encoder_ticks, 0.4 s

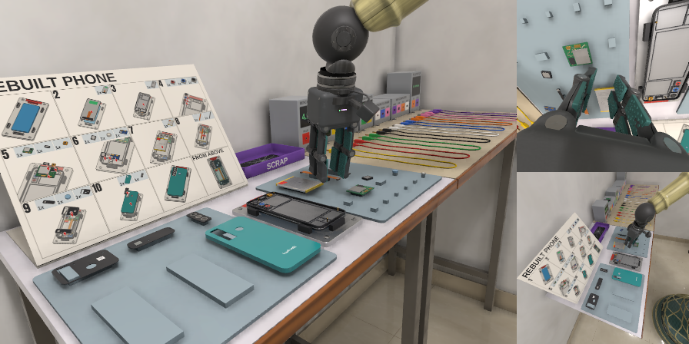R joints 153 24 21 109 -48 -53 66, 725 -236 943, 16 -9 -98, 46 89 0, 32. Torso joints 443. Camera 370 319 1140, 67 -69 -29, -73 -68 -7
3789,2317,2290,3284,1503,1449,2800,32,443

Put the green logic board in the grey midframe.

3784,2424,2329,3310,1457,1407,2523,32,442
